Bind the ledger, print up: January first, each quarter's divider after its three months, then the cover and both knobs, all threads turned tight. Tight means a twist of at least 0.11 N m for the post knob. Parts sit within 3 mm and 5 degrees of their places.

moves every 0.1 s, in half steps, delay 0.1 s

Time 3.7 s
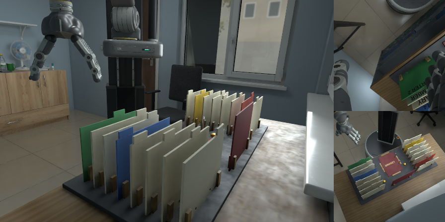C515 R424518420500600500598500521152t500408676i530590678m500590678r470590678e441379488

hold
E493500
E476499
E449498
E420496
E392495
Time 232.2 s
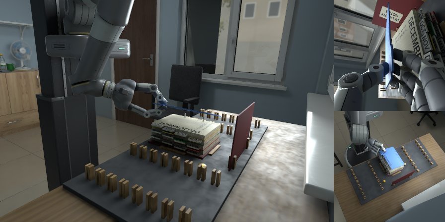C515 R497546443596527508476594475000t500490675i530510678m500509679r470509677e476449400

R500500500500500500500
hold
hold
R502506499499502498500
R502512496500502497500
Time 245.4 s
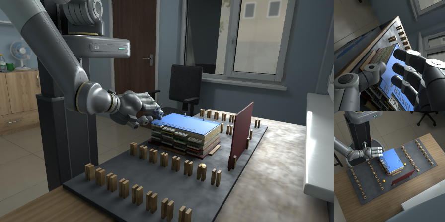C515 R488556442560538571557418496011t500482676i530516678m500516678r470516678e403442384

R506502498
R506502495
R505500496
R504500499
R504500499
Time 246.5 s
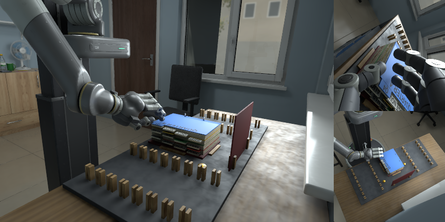C515 R490556441560538571557418496011t500482676i530516678m500516678r470516678e404442383

R493494504
R491490502
R492482499501500502500
R495474494
R506476482504502505500
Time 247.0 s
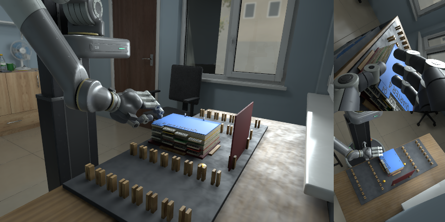C515 R488554441560538571557418495011t500482676i530516678m500516678r470516678e403440384

R520480471507506512500
R538482455511510519500
R552482441513512523500e565468503
R565480428517514527500
R576478416520516533500
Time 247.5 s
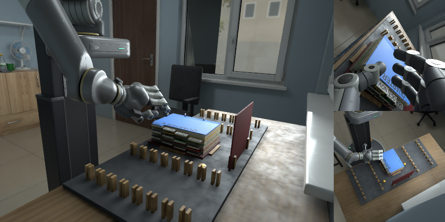C515 R497547429559541570569429483011t500482676i530516678m500516678r470516678e417429386

R582478411521518535500
R588478409519520536500
R588480409519520536500
R587482410519522536500
R585484414518522534500
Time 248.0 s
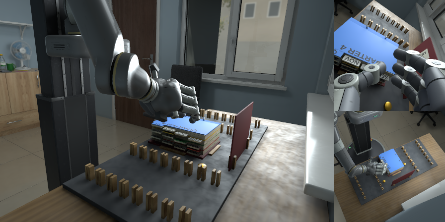C515 R520541404556547568583462459011t500482676i530516678m500516678r470516678e441426389

R581486420517520533500
R572488433515516527500
R559492449511514522500
R543500464508512516500
R533504480506508511500
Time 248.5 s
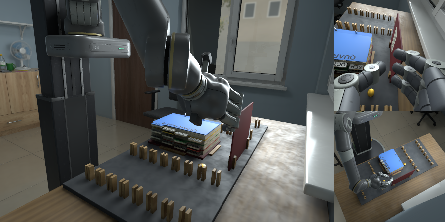C515 R540538386552552567582492443011t500482676i530516678m500516678r470516678e457434392

R525514502502504506500
R522520518
R521524529
R524524532
R520522527e519506507
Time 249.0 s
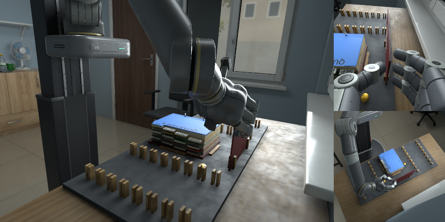C515 R547542388552553567581496441011t500482676i530516678m500516678r470516678e461437393

R515516521
R507508512
hold
R499500498
hold
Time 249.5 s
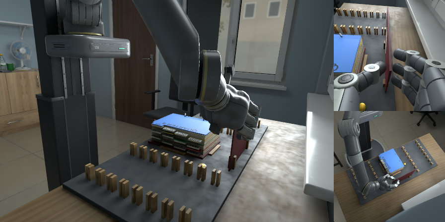C515 R550545393552553567580496441011t500482676i530516678m500516678r470516678e464438394

Rt500505500i500496500m500496500r500495500
R500500500i500495500m500495500
R501500502t500505500i500495500m500495500r500494500
R503502503t500505500i500495500m500495500r500494500
Rt500501500i500495500m500495500
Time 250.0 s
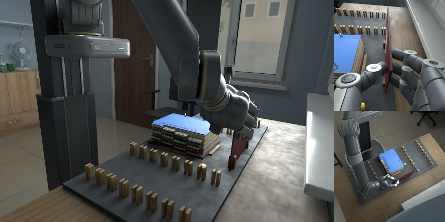C515 R550545393552553567580496441002t500486676i530511678m500511678r470510679e464438394

Rt500505498i500498499m500498499r500497499
R500502500t500516493i500493497m500493497r500492496
R499500498t500526486i500489494m500489494r500487493
Rt500528485i500487494m500487494r500486493
R499490498t500527485i500485494m500486494r500485493
R499476498i500485494
R500456500m500486494
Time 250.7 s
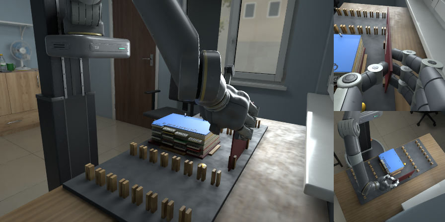C515 R550544392552553567580496441000t500488675i530510678m500509678r470509678e464437395

R500446500r500485493
R498450501503502500500
R498462504504504499500
R498472510507508499500
R496480517512514498500
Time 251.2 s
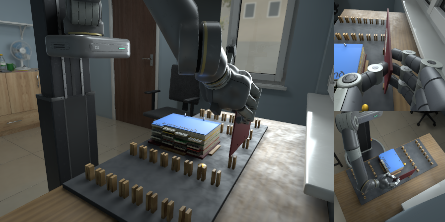C515 R550533393554552566579496439000t500488675i530510678m500509678r470509678e461427397

R490482526515522496500
R484482531519528495500
R479480538525534495500
R475480544530538496500
R466482549534538498500
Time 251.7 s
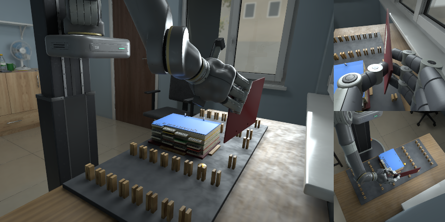C515 R547527401572539558560507420000t500488675i530510678m500509678r470509678e449419395

R458482550537536501500
R453486550540532501500e455488493
R447492546541530502500
R442498546542528504500
R436504542544526506500
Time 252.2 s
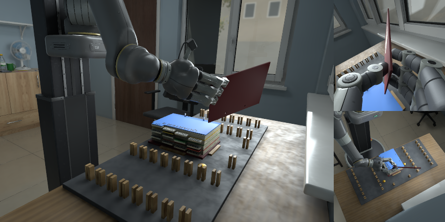C515 R534523414588523542531539413000t500488676i530510678m500509678r470509678e436416393

R431512539545524504500
R427520537546522506500
R424528534546520506500i500484492r500486494
R424534534545520504500
R425540538545522504500
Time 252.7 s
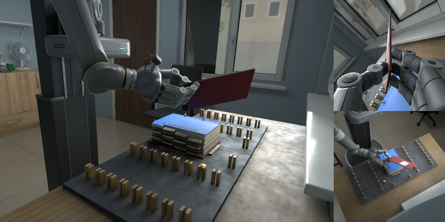C515 R517527423595514529511571430000t500488676i530510678m500509678r470509678e425423388

R429540543544524503500
R437538549538526502500
R446534550533528502500
R457530546528526503500
R468528540523520502500
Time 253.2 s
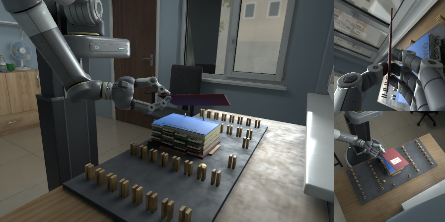C515 R498538435599510509495592462000t500488676i530509678m500509678r470509678e407447382

R479526528514514501500
R487520516507508499500
R494510508504502499500
hold
hold
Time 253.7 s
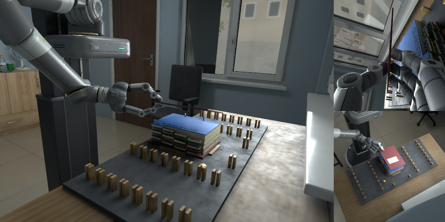C515 R492544442599510498490596475000t500488676i530509678m500509678r470509678e398463383

R502510499500500500500
R502520496
R502522496500502500500
R500520497501502502500
R499516496
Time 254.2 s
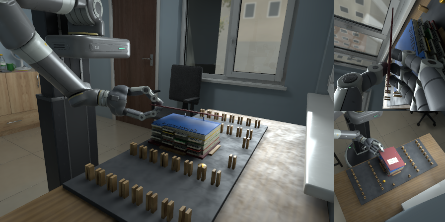C515 R493547441599511498489596475000t500488676i530509678m500509678r470509678e399466383

R500510497
R501504502
R501500504498500501500
R498498504
R497500503
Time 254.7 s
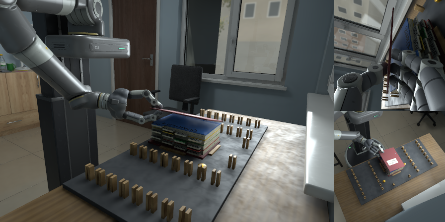C515 R493550441599512497488596475000t500488676i530509678m500509678r470509678e399467383

R497500500
R497500497499500498500
R499496498496500501500
R501494502494500502500
R503492503493500504500
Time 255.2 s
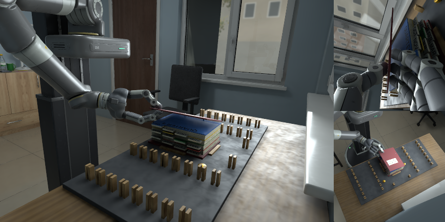C515 R493549441599513497487595473000t500488676i530509678m500509678r470509678e399466383

R503492503493500504500
hold
hold
hold
R501500502500500500500t500514494i500492497m500493497r500493497
Rt500500499i500499500m500499500r500499500
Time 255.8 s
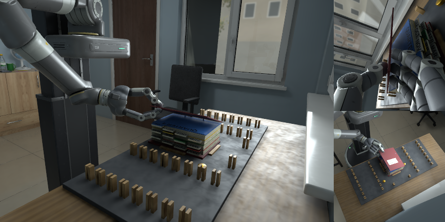C515 R493548441599515497484594470000t500488676i530510678m500509678r470509678e399465382

Rt500499500i500501500m500501500r500501500
Rt500498500i500503500m500503500r500503500
Rt500498500i500504500m500504500r500504500
Rt500497500i500504500m500504500r500504500
hold
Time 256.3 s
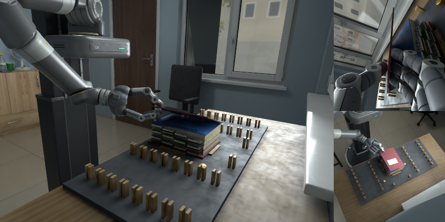C515 R493548442599515497484594470005t500485676i530513678m500513678r470513678e399465382

Ri500502500
Rt500499499i500501499
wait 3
Ri500499500
R500500500
Rm500499499
hold
hold
R490504503
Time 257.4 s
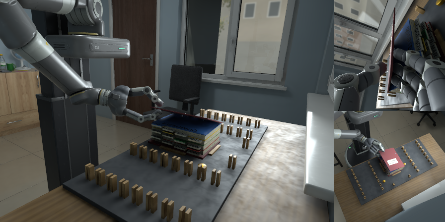C515 R493549442599515497484594470009t500482675i530516678m500515677r470515678e399465382

R478510508
R471518509
R468524508i500499500
R471530509
R475528505
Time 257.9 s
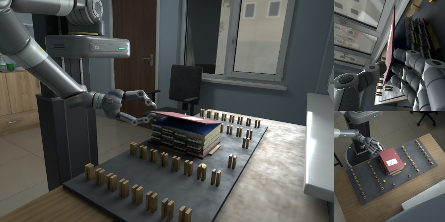C515 R486554444599515496485594470009t500482675i530516678m500515677r470515678e394470384

R479520494i500498500
R482512484
R487508485
R492502491
Ri500500499m500501501r500501500
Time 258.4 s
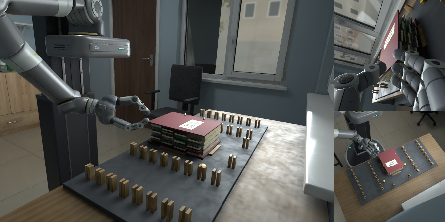C515 R481557441599515497485594470009t500482675i530515678m500515677r470515678e392470385

R500500497i500501500
R503500497
R505500496
R505500496
hold
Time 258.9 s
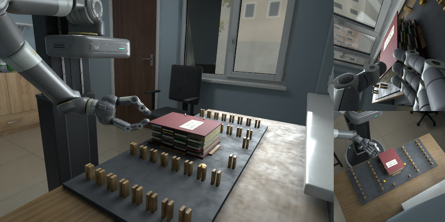C515 R482557440599515497484594470010t500482675i530515678m500516678r470516678e392470384

R499498498
R492496496
R484488487500498503500
R478482479499496506500
R483480473496492511500
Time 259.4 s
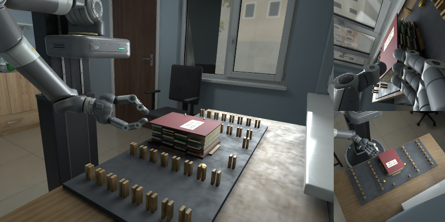C515 R479555437598517498483594469010t500482675i530515678m500516678r470516678e393463384

R489482468494486515500
R495480463494482524500
R498476460492478528500
R504472461490478529500
R510472465490478532500
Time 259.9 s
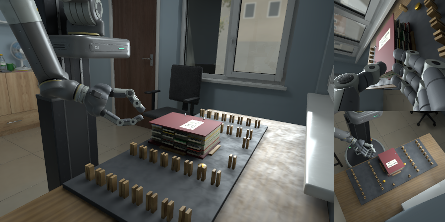C515 R477549428591539513469586459010t500482675i530515678m500516678r470516678e415429386

R516470469490478532500
R521466475488478533500
R525464480488478533500
R531462487487478534500e578390610
R535462495485476538500e557398619
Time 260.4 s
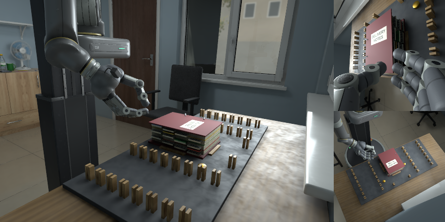C515 R482541421570567524455568442010t500482675i530515678m500516678r470516678e441396409

R535464505483476540500e545410624
R534468513482476538500
R533472522482478535500
R529480525481480531500
R521486529483482527500
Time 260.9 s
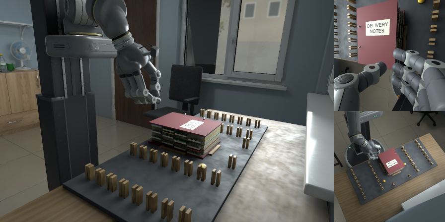C515 R491533425537590523451540422010t500482675i530515678m500516678r470516678e451378440

R518488532485482526500
R517492536482482525500
R514498543481482524500e517488561
R511500545482482522500e517492556
R507500543483482520500e522496557
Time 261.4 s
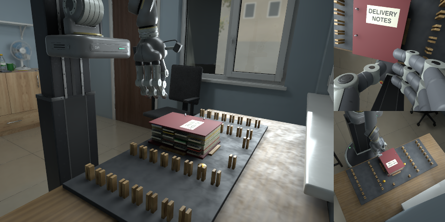C515 R494531435515598512458518411010t500482675i530515678m500516678r470516678e455374455

R506500542483482520500e521498560
R505502535484486516500
R504502523490492510500
R500500513495496507500
hold
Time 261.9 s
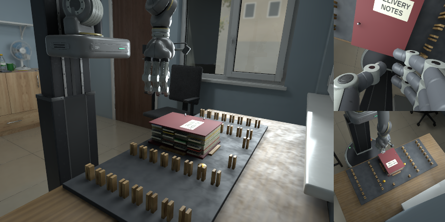C515 R495531443501600500469501405010t500482675i530515678m500516678r470516678e460374469

hold
Rt500499501
Rt500492504i500512504m500508503r500512503
Rt500475507i500536508m500529506r500537506
Rt500447506i500580496m500555505r500583495
Rt500438499i500586483m500559498r500589481
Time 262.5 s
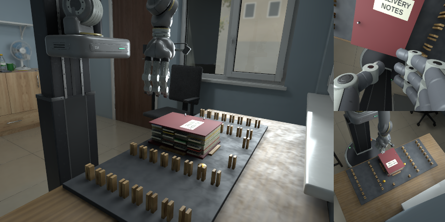C515 R495531443500600500469500405026t500475679i530528682m500525681r470528682e461374471

Rt500447494i500564478m500548493r500562479
Rr500528484
Rt500484495i500516489r500516489
Rt500493497i500512491r500511492
Rt500499499i500509493m500498500r500508493
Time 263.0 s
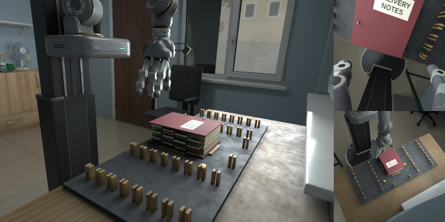C515 R495531443500600500469500405152t500410677i530618662m500589678r470619662e461374471

R510504502500494500500t500509499m500489500
R524508506500486500500t500510499m500488500
R542514510500476500500t500510499m500489500
R559518511500466500500t500508499m500489499
R577524514500456500500t500507500m500489500
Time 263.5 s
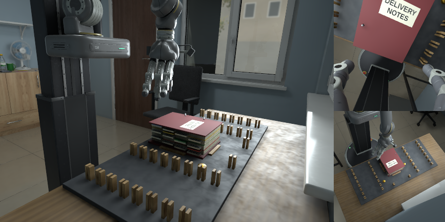C515 R500533445500600500480500402135t500419676i530625657m500577678r470619662e465376470

R593530519500446500500t500507500m500489500
R606534521502440499500t500507500m500488500
R613536523502436499500t500507500m500488500
R610534523500436497500t500508500m500488500
R603532521500440497500t500508499m500488500
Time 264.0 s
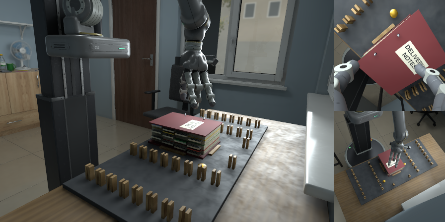C515 R530543450499600500538500407105t500430677i530625657m500558678r470619662e485390468

R586526517500450497500t500509499m500488500
R570522512500460497500t500509500m500488500
R552514509500470497500t500510500m500488500
R535510508500480500500t500510500m500488500
R517506504500490500500t500510500m500488500
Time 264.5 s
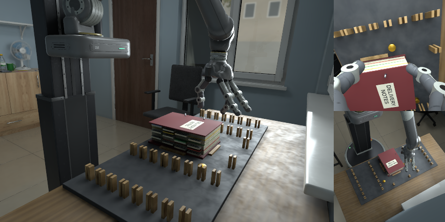C515 R549549454500600500570500429078t500440676i530625657m500542678r470619662e493399467

R506500501t500510500m500490500
Rt500512500m500495500
Rt500512500m500496500
Rt500512500m500498500
Rt500512500
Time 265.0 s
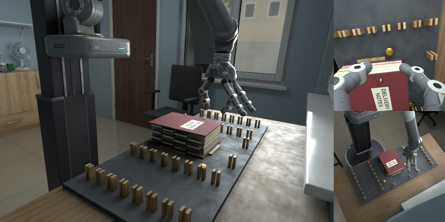C515 R551549455500600500573500432049t500457676i530625657m500529678r470619662e494400467

Rt500502499m500497499
Rt500509498i500498502m500485496r500503497
Rt500505500i500500499m500501500r500506495
R499510498t500508499i500499501m500493498r500504496
R499522498t500503501i500501499m500508502r500506494
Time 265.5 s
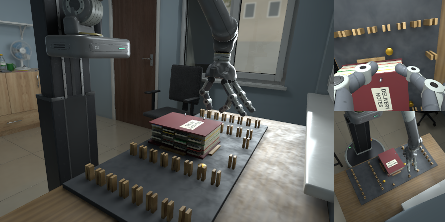C515 R551549455500600500573500432031t500468675i530623659m500522677r470620661e495401467

R500540497i500504496r500504496
R500554497i500503497r500503497
R499566498r500503497
R499572498i500504497
R500566500r500503497
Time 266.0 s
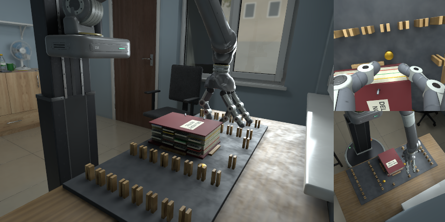C515 R551564454499600500573501432035t500470676i530622659m500528678r470619662e502412465

R500552500500500497500i500502498r500503497
R500536500r500503497
R498526501
R498516501r500505496
R500506500
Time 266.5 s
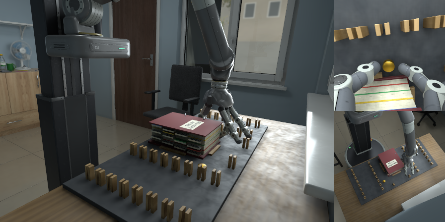C515 R551575454500600500573500432035t500470676i530625657m500528678r470616665e505419464

hold
Rr500505496
Rt500502500m500498500r500505496
Rt500505500m500495500
hold
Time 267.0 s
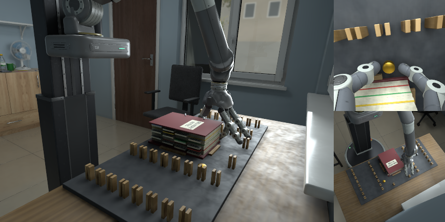C515 R551575454500600500573500432034t500470676i530625657m500527678r470623659e505419463

Rt500506500m500495500
Rt500506500m500495500
Rt500506499m500495500
Rt500507499m500495500
Rt500504499m500499500
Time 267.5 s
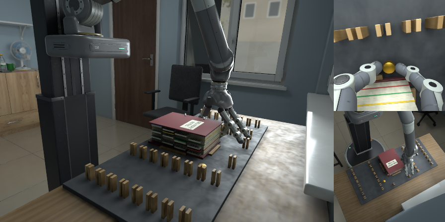C515 R551575455500600501573500432023t500474677i530625657m500521678r470625657e505419463

Rt500505498i500499501m500495498r500499501
Rt500508497i500494505m500489496r500494505
Rt500511496i500493506m500484494r500493506
R500494497i500493506m500485494r500493506
R500484497i500492506r500492506
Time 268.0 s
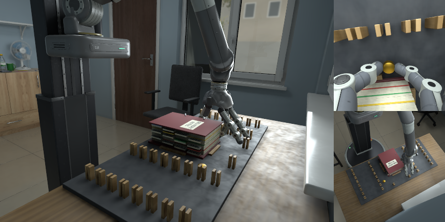C515 R551575454500600500573500432019t500476676i530619661m500519678r470619661e505419463

R500462500i500492506r500492506
R498440501i500492506r500492506
R500426500i500492505r500492505
R500420500i500492505r500492505
R500430500500498503500
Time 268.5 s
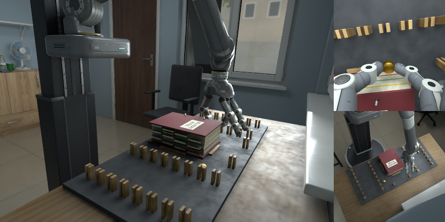C515 R551563454501600500573499432019t500476676i530609669m500519678r470609669e500410465

R498448501500496503500i500493504r500494503
R498468501500484500500
R496482501500466500500r500496502
R488488502498444501500i500497501r500495502
R481492505500428503500
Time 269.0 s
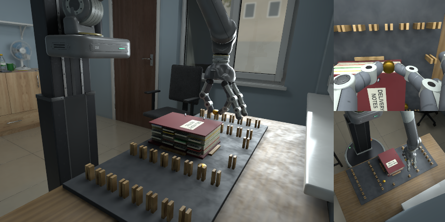C515 R551551454501600500582499443019t500476676i530600674m500519678r470601674e494401465

R478494508501416502500i500498501r500496502
R475498508500410500500i500497501r500497501
R474500509500406500500
R475500510501404502500
R474500509501406502500
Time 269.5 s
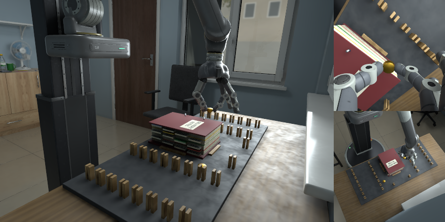C515 R544549457500600500596500529019t500476676i530595676m500519678r470594676e489397455

R472500507500406500500
R474498509500404500500
R475498510500406500500
R474500509500406500500
R474500509501406502500
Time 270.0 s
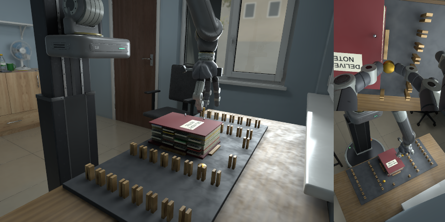C515 R536549459500600500534500594019t500476676i530595676m500519678r470594676e485396448

R474500509501406502500
R474502509500406500500
R474500509500406500500
R474500509500406500500
R475500508500406500500
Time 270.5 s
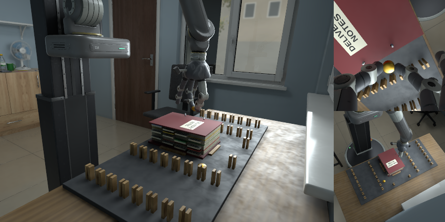C515 R529549462500600500446500584019t500476676i530595676m500519678r470594676e481396440

R474500509500408500500
R476500509500416500500
R479500507500428500500
R485500504501444502500
R490498503501462502500
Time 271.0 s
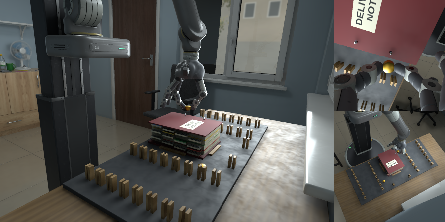C515 R523549464500600500402500521019t500476676i530595676m500519678r470594676e478397435

R494500502500480500500
R497500503
hold
R500500500500500500500
hold
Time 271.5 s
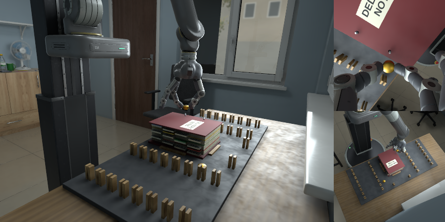C515 R522549465500600500400500507019t500476676i530595676m500519678r470594676e478397435

R500500497500492500500
R499500493500482500500
R498502488500468500500
R497504484500456500500
R497504481500450500500
